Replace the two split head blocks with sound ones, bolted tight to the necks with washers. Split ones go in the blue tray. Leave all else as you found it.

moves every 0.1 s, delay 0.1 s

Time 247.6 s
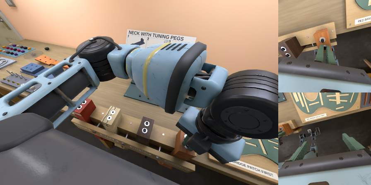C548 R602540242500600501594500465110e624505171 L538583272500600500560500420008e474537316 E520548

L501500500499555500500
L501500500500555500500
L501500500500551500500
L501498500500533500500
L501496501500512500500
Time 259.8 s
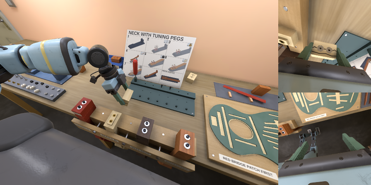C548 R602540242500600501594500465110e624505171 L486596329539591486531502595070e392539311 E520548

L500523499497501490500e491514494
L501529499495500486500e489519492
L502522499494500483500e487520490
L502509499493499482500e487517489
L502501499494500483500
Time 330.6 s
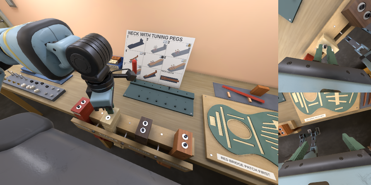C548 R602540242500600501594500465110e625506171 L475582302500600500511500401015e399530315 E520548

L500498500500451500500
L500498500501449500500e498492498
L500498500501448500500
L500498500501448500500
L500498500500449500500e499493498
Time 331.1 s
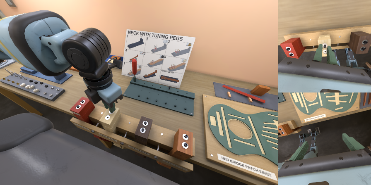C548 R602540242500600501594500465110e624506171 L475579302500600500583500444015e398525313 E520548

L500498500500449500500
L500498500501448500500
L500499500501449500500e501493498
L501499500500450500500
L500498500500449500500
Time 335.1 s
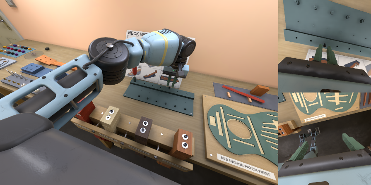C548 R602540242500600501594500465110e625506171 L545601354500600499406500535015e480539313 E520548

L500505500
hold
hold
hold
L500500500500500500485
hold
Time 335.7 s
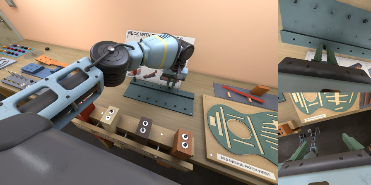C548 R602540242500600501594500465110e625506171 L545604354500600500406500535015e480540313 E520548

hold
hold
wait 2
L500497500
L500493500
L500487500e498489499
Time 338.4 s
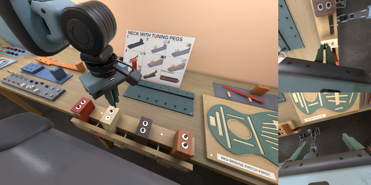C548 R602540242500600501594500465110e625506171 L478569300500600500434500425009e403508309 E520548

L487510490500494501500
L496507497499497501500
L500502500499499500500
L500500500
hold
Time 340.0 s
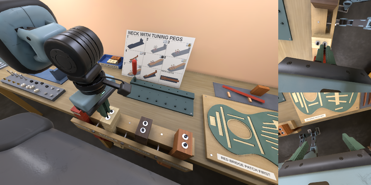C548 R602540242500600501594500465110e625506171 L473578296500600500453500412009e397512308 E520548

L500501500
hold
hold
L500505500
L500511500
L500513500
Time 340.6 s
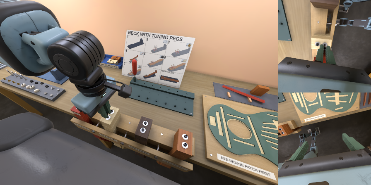C548 R602540242500600501594500465110e625506171 L473580296500600500453500412009e397513308 E520548

L500512500500503500500e502502502
L500508500499522500500e501503502
L501502501500543499500e500506502
L501501501500554499500
L500501501500556500500
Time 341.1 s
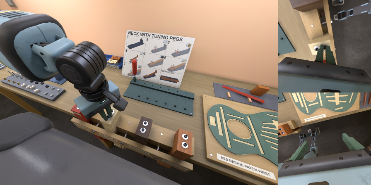C548 R602540242500600501594500465110e625506171 L473584296500600500421500439009e398515310 E520548

L500501500499555500500e499507502
L500501500499556500500
L500501500499556500500
L500501499500556500500e500506502
L500501500500555500500
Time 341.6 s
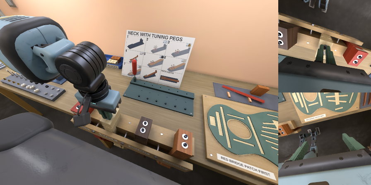C548 R602540242500600501594500465110e625506171 L473584296500600500407500537009e397520311 E520548

L500501500499555500500e500504501
L500501501499556500500
L500501501500556500500
L499501501500556500500
L499501501500555500500e498506501
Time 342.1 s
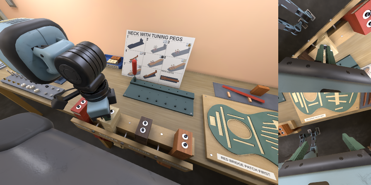C548 R602540242500600501594500465110e625506171 L473584296500600500484500599009e397522312 E520548

L499501501500555501500
L499501501500555501500e501505502
L499501501500556500500
L499501502499556500500e498506501
L499501502499556501500
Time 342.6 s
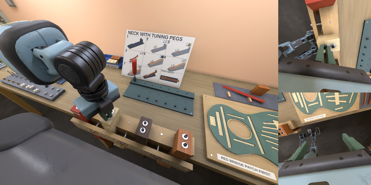C548 R602540242500600501594500465110e625506171 L473584296501600500576500565009e397526313 E520548

L499501502500555500500
L499501502500556500500e500503500
L500501502500556500500
L500501502500555500500
L500501502500555500500e500506502
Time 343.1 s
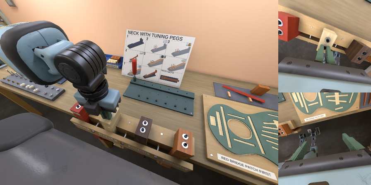C548 R602540242500600501594500465110e625506171 L473583296500600499595500468008e397527313 E520548

L500501502500556500500
L500501502500556500500e500505501
L500501502500555500500
L500501502500552500500e500505501
L500499502500532500500
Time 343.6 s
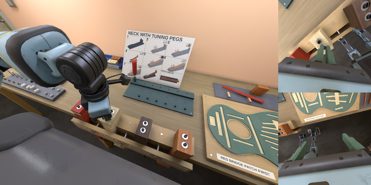C548 R602541242500600501594500465110e625506171 L473584296500600500522500402008e398531314 E520548

L500497502500512500500
hold
hold
L500497502500500500510
L500497502500500500507
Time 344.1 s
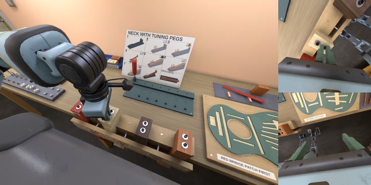C548 R602540242500600501594500465110e625506171 L473584296500600500502500400008e398532314 E520548

hold
hold
L500499500
L500495500
L500491500
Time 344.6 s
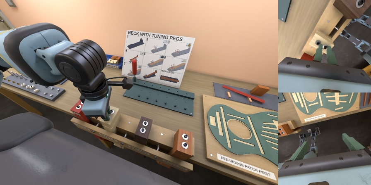C548 R602540242500600501594500465110e625506171 L473583296500600500502500400015e397531314 E520548

L500493500
hold
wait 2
L500496500500500500529
L500490500
L500483500
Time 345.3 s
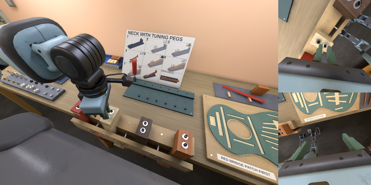C548 R602540242500600501594500465110e625506171 L473580296500600500502500400017e398530314 E520548

L500479500e500487497
L501481500
L500487500500496500500
L500493500501477500500
L500497500501457500500e500490497
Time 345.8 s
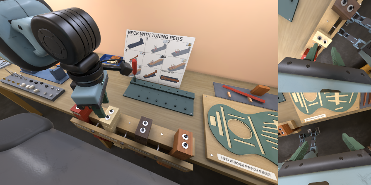C548 R602540242500600501594500465110e625506171 L473570296500600500504500400044e398525313 E520548

L500498500500447500500
L500498500500445500500
L500499500501445500500e498490496
L500498500501445500500
L500498500501445500500
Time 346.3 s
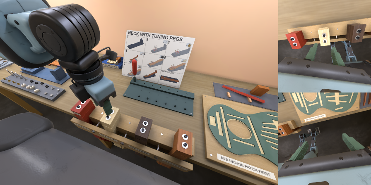C548 R602540242500600501594500465110e625506171 L473570296500600500582500443044e397520311 E520548

L501498500501445500500e499489496
L500499500500445500500
L500498500500445500500
L500498500501445500500e499489495
L500498500501445500500
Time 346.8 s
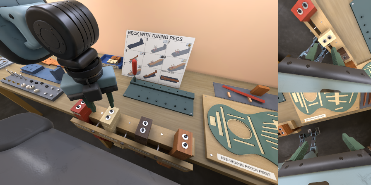C548 R602540242500600501594500465110e625506171 L473568296500600500591500541044e396516309 E520548

L500498499501445500500e499488494
L500499499500445500500
L500498500500445500500e499489494
L500498502500449500500
L502499507501465500500
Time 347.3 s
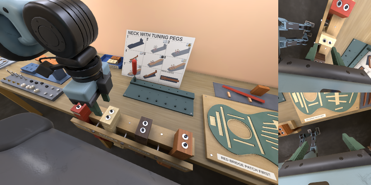C548 R602540242500600501594500465110e625506171 L473568296500600500512500599044e396509306 E520548

L504500514500482500500e503510507
L508500526500488500500e506519513
L510500538500486500500e509515512
L512500544500483500500
L513499545500482500500
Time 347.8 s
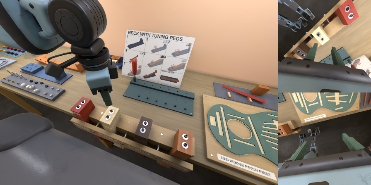C548 R602540242500600501594500465110e625506171 L476567307500600500468500595044e399513309 E520548

L514500547501482500500
L514500547501482500500e519498508
L514500548501481500500e521497508
L514499547501481500500e524499509
L514499547500482500500e526500509
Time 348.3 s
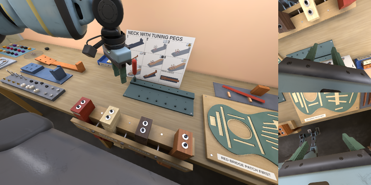C548 R602540242500600501594500465110e625506171 L483567333500600500438500578044e408514314 E520548

L514500547500482500500e528502509
L514499547501482500500e530501508
L514499547501481500500e533501507
L513499545501482500500
L512501541501484500500
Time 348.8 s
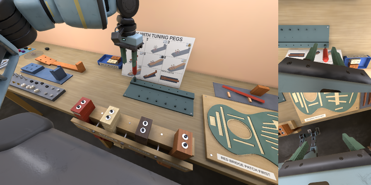C548 R602540242500600501594500465110e625506171 L491567359500600499414500552044e424515319 E520548

L509502530501488500500
L506503518501493500500
hold
L501500502
hold
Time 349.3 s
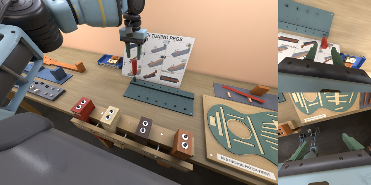C548 R602540242500600501594500465110e625506171 L495568372500600500406500535044e437518321 E520548

hold
L501507500
L501515501499500500500
L501526502
L501533503499500500500
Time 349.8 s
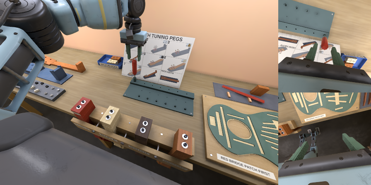C548 R602540242500600501594500465110e625506171 L495571373500600499406500535044e437520322 E520548

L500536502e500514503
L500533501e499512503
L500526499e498510502
L500518500
L500509500
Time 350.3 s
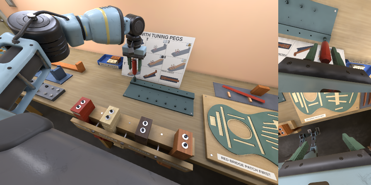C548 R602540242500600501594500465110e625506171 L495587373500600498406500535044e437527323 E520548

hold
hold
hold
hold
L500500500500500500460
L500500500500500500460
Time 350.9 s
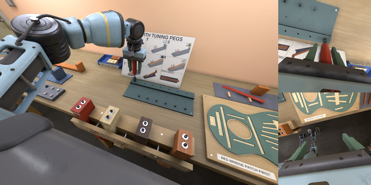C548 R602540242500600501594500465110e625506171 L495590373500600499406500535044e437528324 E520548

L500500500500500500460
L500500500500500500472
hold
hold
L500493500
L500484500
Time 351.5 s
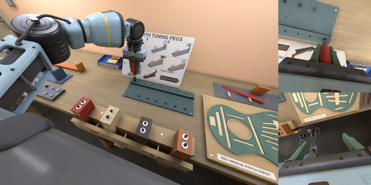C548 R602540242500600501594500465110e625506171 L495590373500600499406500535026e437528324 E520548

L500469500
L501459498
L506455487500499500500e500477494
L513458473500497500500e498473492
L517463464500496501500e497475491
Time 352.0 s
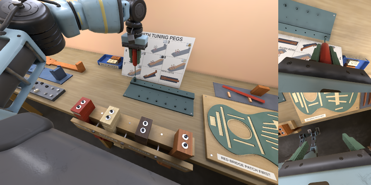C548 R602540242500600501594500465110e625506171 L497571369500600499406500534026e437521322 E520548

L518469459500496501500e498478492
L520475456500497500500e498480492
L522482453500497500500e501484493
L523489452500496500500e503486493
L523494451500496500500e507487494
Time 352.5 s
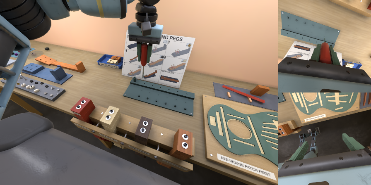C548 R602540242500600501594500465110e625506171 L508557346499600500404499527026e436509317 E520548

L523498450500496500500e510488494
L524499450499496499500e513488493
L524499450500496499500
L523499450500496500500
L523499450500496500500
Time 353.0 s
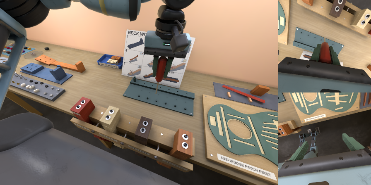C548 R602540242500600501594500465110e625506171 L521556318500600500402500520026e442502313 E520548

L524499450500497500500
L524499450500497500500e525486486
L523500451500496500500e527488485
L522499452500496499500e529499491
L521500456500497499500
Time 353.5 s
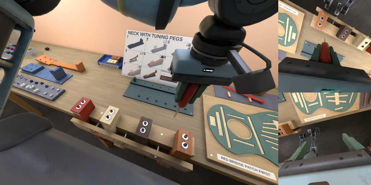C548 R602540242500600501594500465110e625506171 L533556291500600500401500513026e456495307 E520548

L515502470500498500500
L509504482
L504503492
hold
hold
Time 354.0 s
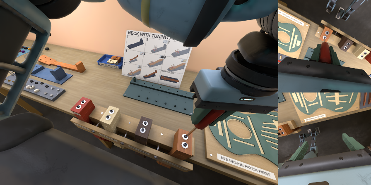C548 R602540242500600501594500465110e625506171 L539558279500600500401500510026e466496303 E520548

hold
L500500501500499500500
L500500501500497500500
L500499500500484500500e499499500
L500498500500469500500e499501501
L500498500500462500500
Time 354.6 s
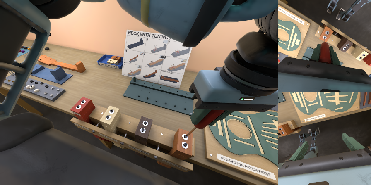C548 R602540242500600501594500465110e625506171 L539558279500600500400500500026e466496303 E520548

L500499500501461500500
L500498500501461500500
L500498499500464500500e497486489
L499498500500476500500
L499497500500489500500
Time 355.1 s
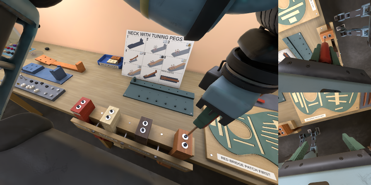C548 R602540242500600501594500465110e625506171 L539557279500600500425500434026e465491300 E520548

L499496500500493500500
L498496500500493500500
L498499499500494500500
L499503499
L500503500500499500500
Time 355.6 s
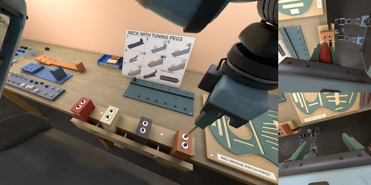C548 R602540242500600501594500465110e625506171 L538555279500600500437500422026e464488298 E520548

hold
hold
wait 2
L500503501
L500506501
L500507501
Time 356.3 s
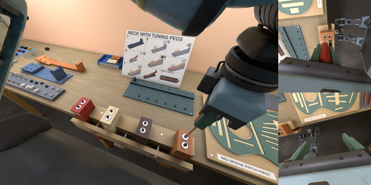C548 R602540242500600501594500465110e625506171 L538557279500600500438500422026e464489298 E520548

L500507500
L500507500
L500507500
hold
hold
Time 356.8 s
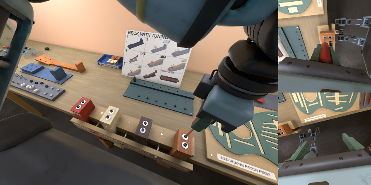C548 R602540242500600501594500465110e625506171 L538561279500600500438500422026e465490299 E520548

L501501501500522500500
L501501501500544500500e501514512
L501501501500553500500
L501501501499554500500
L501501501499554500500e502518512
